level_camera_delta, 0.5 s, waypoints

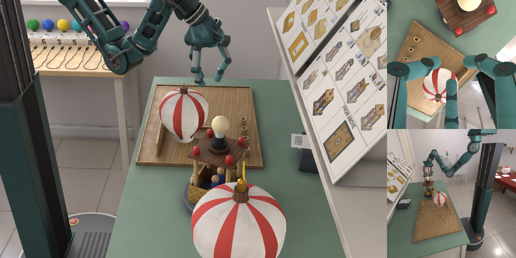R 39 500 1019, 8 99 -6, -100 8 -5, 39, tips 0 -27 153, 24 14 152, -24 14 152. Base. Camera 838, 0 54 84, 100 -1 0

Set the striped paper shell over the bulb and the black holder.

R442564684504463506499t500499500i499500501m501500500 B500500500
